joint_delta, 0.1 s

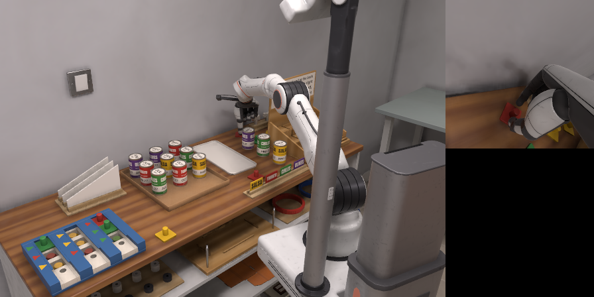R joints 6 56 52 -37 42 29, 918 -134 37, 7 -3 -100, 86 -50 7, 16, tips 21 40 177, 22 93 178, 9 62 105, -14 57 94, -31 55 84. Torso joints 479. Base. Camera -713 709 820, 82 -38 -44, -42 -91 0

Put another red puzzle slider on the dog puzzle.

R500501504498494506493t500505500i500494500m500500500r500500500l500500500 B500500500
